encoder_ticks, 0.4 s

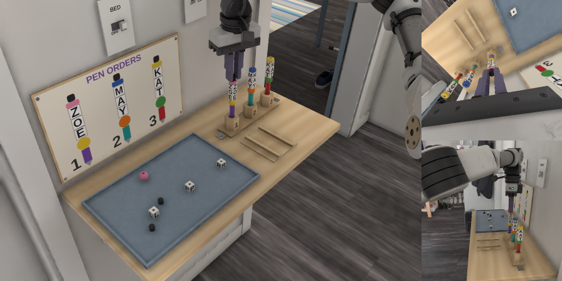R joints 52 112 -79 105 -67 94 75, 700 38 173, 0 0 -100, 33 95 0, 12. Torso joints 558. Camera 170 684 670, 52 -56 -65, -73 -68 -1
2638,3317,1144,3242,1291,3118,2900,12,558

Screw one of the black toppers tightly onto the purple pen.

2639,3318,1139,3243,1292,3113,3523,2,557
